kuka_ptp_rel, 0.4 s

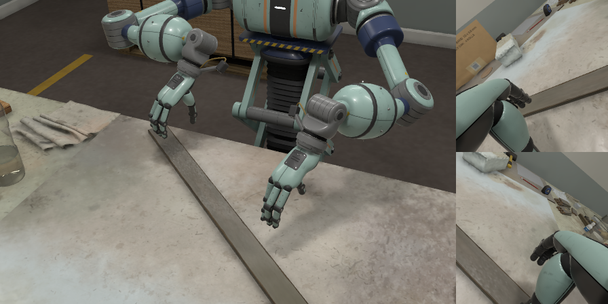R joints 84 32 -80 113 50 -107 98, 544 -117 111, 0 -1 -100, 90 -43 0, 76, tips 15 1 124, 21 92 125, 4 93 125, -12 94 122. L joints 64 35 -45 81 55 -76 10, 687 224 84, 0 0 -100, -94 35 0, 96, tips 15 12 123, 21 -106 124, 4 -106 125, -13 -107 122. Torso joints 302. Camera 1480 489 845, -72 -36 -60, -42 91 -4

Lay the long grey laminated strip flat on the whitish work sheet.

R: PTP_REL {A1 -3.06, A2 -4.88, A3 -3.03, A4 -6.44, A5 -2.94, A6 -1.30, A7 8.24}
L: PTP_REL {A1 5.80, A2 -12.05, A3 -1.47, A4 -23.87, A5 3.00, A6 6.95, A7 -16.89}
